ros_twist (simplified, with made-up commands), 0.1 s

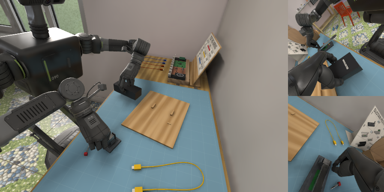R 486 -180 45, 0 0 -100, 96 -27 0, 0, tips 15 39 125, 17 51 126, 6 44 74, -10 40 66, -21 39 59. L 405 135 82, 0 0 -100, 16 99 0, 51, tips 15 -11 125, 24 -78 125, 6 -78 126, -10 -43 56, -22 -42 51. Base. Camera 725 -391 495, -30 73 -61, 91 42 5

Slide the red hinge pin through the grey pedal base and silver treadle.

right_twist: {linear: {x: -0.037, y: -0.038, z: 0.008}, angular: {x: -0.01, y: 0.02, z: 0.52}}
right_gripper: {position: 0.000}
right_thumb: {thumb_x: -0.003, thumb_y: -0.022, thumb_z: 0.006}
right_index: {index_x: 0.001, index_y: 0.033, index_z: 0.016}
right_middle: {middle_x: 0.000, middle_y: 0.000, middle_z: 0.000}
right_ring: {ring_x: 0.000, ring_y: 0.000, ring_z: 0.000}
right_little: {little_x: 0.000, little_y: 0.000, little_z: 0.000}
left_twist: {linear: {x: 0.000, y: 0.000, z: 0.000}, angular: {x: 0.00, y: 0.00, z: 0.00}}
left_gripper: {position: 0.037}
left_thumb: {thumb_x: 0.000, thumb_y: 0.000, thumb_z: 0.000}
left_index: {index_x: 0.000, index_y: 0.000, index_z: 0.000}
left_middle: {middle_x: 0.000, middle_y: 0.000, middle_z: 0.000}
left_ring: {ring_x: 0.000, ring_y: 0.000, ring_z: 0.000}
left_little: {little_x: 0.000, little_y: 0.000, little_z: 0.000}
cmd_vel: {linear: {x: 0.000, y: 0.000}, angular: {z: 0.00}}
